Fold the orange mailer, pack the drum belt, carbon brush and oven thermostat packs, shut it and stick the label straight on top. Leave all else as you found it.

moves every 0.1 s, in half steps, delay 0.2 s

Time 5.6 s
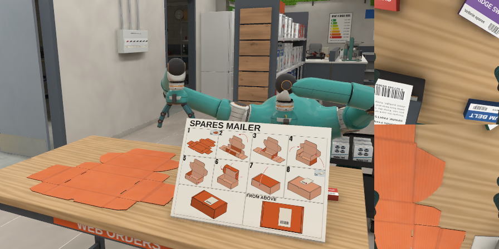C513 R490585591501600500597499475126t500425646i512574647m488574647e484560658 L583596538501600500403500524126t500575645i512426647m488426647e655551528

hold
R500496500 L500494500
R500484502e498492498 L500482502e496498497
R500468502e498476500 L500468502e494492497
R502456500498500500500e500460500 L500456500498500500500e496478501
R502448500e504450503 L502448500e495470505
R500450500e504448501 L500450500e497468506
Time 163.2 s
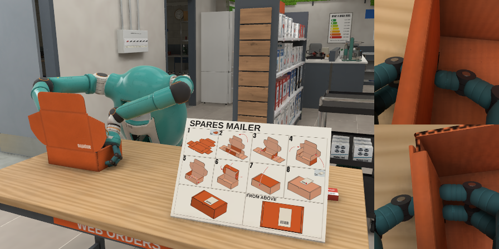C513 R367623630516585551588511455005t500489628i512510629m488512627e329553665 L415625582485577439406508534005t500506628i512484630m488484630e492553603

hold
hold
R500532500
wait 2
R498526498t500511493i500491496m500492497 L510526502t500489493i500510495m500509495
R498522498t500503498i500497499m500497499 L515524505t500497498i500503499m500503499
R496516497t500499500i500501500m500501500 L521520508t500501500i500499500m500499500
R494508499t500497500i500502500m500502500 L521518508t500503500i500498500m500498500
R492502500t500496500i500504500m500503500 L516518503t500504500i500497500m500497501
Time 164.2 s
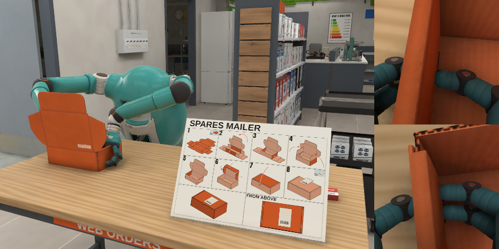C513 R367623630516585550588510454006t500488628i512510628m488512628e328553665 L416625583485578439406509534005t500506628i512484630m488484630e493553603

R492496500504498501500t500494500i500505500m500504500 L512514500504502503500t500506500i500496500m500495501
R493480497500486502500t500487501i500514501m500513501 L512498502511502496500t500517501i500488500m500485502
R495470493495476503500i500515501m500514501 L509482504518502491500t500517501i500491500m500482502
R499478494496482501500i500514501m500513501 L504482503513502496500t500516502i500496500m500488501
Rt500496501i500505500m500504501 Lt500508501m500499500
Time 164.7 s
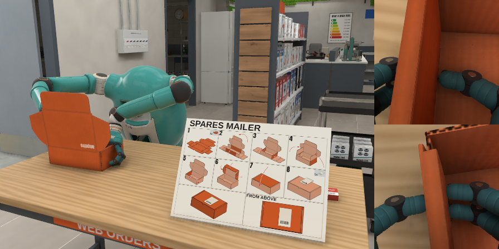C513 R366621629512585551590512458021t500481628i512518630m488521629e329552665 L419625584490581442406512532018t500513627i512478630m488479629e493552603

R500500500500498500500i500499500m500497501 L498500502500502500500t500503501m500505500
L498500500
R500502500 Lt500499500
R500502500496500499500 L502500500502502502500t500499500m500502500
R504500499486502501500 L510494500507504505500
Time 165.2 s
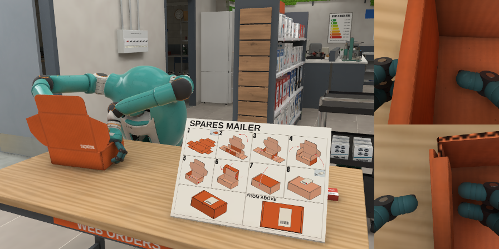C513 R365618628507586550593512466039t500472629i512528630m488528631e330550664 L419623584492584447407512534039t500528629i512474630m488472630e494549603

R506496499475504503500 L516486499515506507500
R506494501469504504500e469476537 L518476501520508504500
R502488502469504502500i500498500 L517462505524506500500
R496464501471504503500m500495498 L516440511529504497500e527458509
R490442500475504503500i500495500 L517428515533504496500i500502500
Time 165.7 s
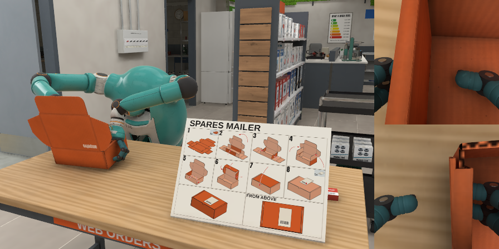C513 R367617627506594534593507463041t500472629i512529630m488530632e325547669 L422620585487588455408506538037t500527629i512473630m488473630e501547604

R483440505477502506500i500493500m500492498 L525434519531506500500m500503500
R475450514479502506500m500491498 L539450520526506501500i500504500
R458462529482504509500i500491499m500488497 L558460519520506502500i500506499
R439474544484504509500i500488498m500485496e463474579 L578472519520506504500i500503499
R500502500500500500500t500496500i500487496m500483494e500500500 L498502500500500500500t500498499i500504498m500504498
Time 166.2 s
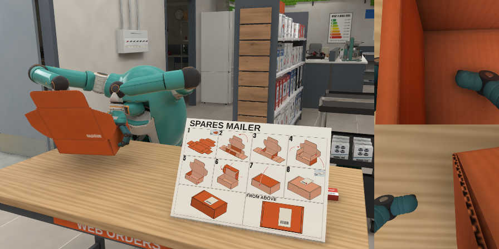C513 R368602627505599509592499461045t500472629i512534632m488536633e319537680 L426605591495597475408505538040t500527629i512470631m488471631e503537606

R506512491505500497500t500495500i500476494m500471492 L485506491499502504500t500495499i500506498m500505498
Rm500478491 L497504495t500492497i500507497m500507497
R493498505t500498500i500498498m500495498 Lt500493498i500505498
R490504508500502500500i500499499m500496499 Lt500495499i500505499m500506498
R487508504i500499500m500497500 L507498497508504512500t500507503i500498501m500497501
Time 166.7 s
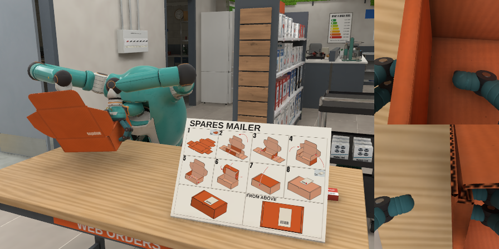C513 R368598627502600505592500462044t500468630i512529630m488529629e319535681 L427603593504596471408514535031t500523627i512475629m488476630e500535606

L505498497i500497502
Lm500497501
Rm500493499 Li500499501m500498501
Rm500492499
Ri500494500
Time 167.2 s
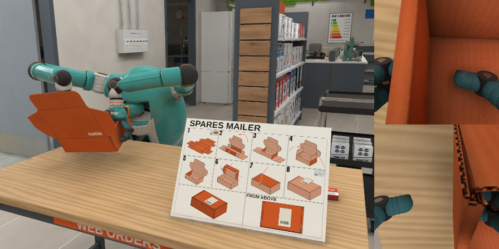C513 R368598628503600505592499462049t500467630i512533630m488534630e319535682 L428603593502596473408512536037t500526629i512473631m488473631e501535606

Rt500502500i500496500m500494500 Lm500501500
R494510499499502504500t500504500i500498500m500497500 L507502493500502510500i500501500
R501514492495502505500t500503500m500497500 L508508487498502512500
R509520485493500507500t500503500 L510516481495504513500i500502499m500502499
R514524478488500508500t500507497i500492498m500491498 L509520475491504515500
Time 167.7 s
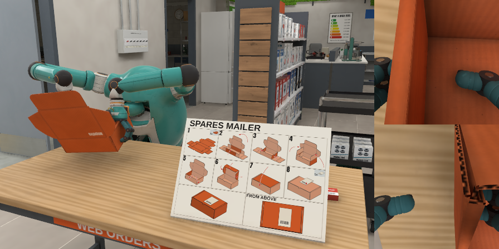C513 R368598627502600504592500461049t500469630i512535631m488535631e319535681 L428603593501596472408511536039t500528629i512472631m488472631e502536606

R519524475486502510500t500513494i500486496m500486496 L507522475489502516500i500503499m500503499
R519524475486502510500t500517492i500483495m500483495 L506524477489502516500
R512526478488500510500t500511495i500488496m500488496 L507524475487502514500i500504499
R508526479488500510500t500490505i500502503m500502503 L507524475487502514500m500503499
R504528480486502510500i500506504 L507524475487502514500m500503499
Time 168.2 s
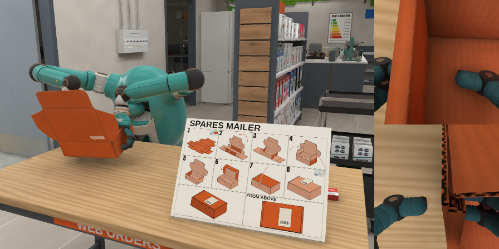C513 R373604620494599492592502461021t500485623i512523628m488523628e322536676 L430609586492592461407507536038t500527629i512472631m488472631e507540606

R504528480486502510500i500507504m500506504 L509524475487504514500i500503499
R506526481486500510500i500504502 L506524477487504514500
R508524479484500509500m500502501 L506526477488502512500
R508524479486500508500 L506526477488500512500
R508524481486500508500i500498499m500499499 L504524476486500512500e514514503
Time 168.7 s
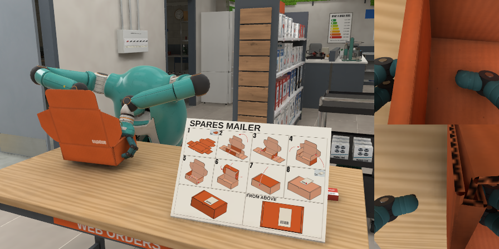C513 R375611614485597479592506460039t500473629i512529632m488528632e325539671 L431616579483585450407503537037t500527629i512474631m488474631e513545606

R507522485488500508500m500498499 L503520482488500510500e510510502
R504514489491500504500 L502514488493502507500e508514501
R503510494495500503500i500498499 L503510493i500500499
L501498496498500502500i500499500m500501499
L500500500500500502500
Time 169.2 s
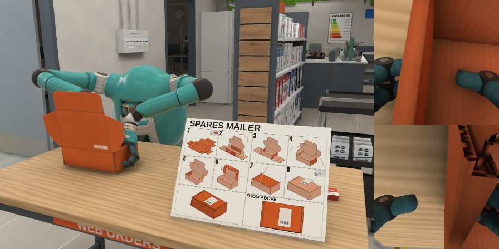C513 R376616610479593469591507460038t500472630i512528631m488527631e328542667 L432622574477578442407500537036t500527629i512475630m488474630e516550606

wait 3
Ri500498500 Lm500501500
R500498502i500498499 Lm500500501
hold
R500498502
hold
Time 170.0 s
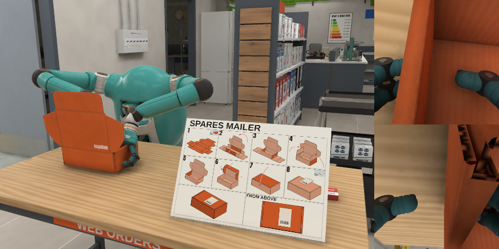C513 R376617610478592469591508460038t500472630i512527631m488527631e329542667 L432622574476578442407499537036t500527629i512474630m488474630e516550606

Ri500498500
Lm500499500
R502496500
R511488498502500498500i500497499 L500504500
R515472497505502495500 L500508500
R512446500513504486500i500499500e499470508 L500510500
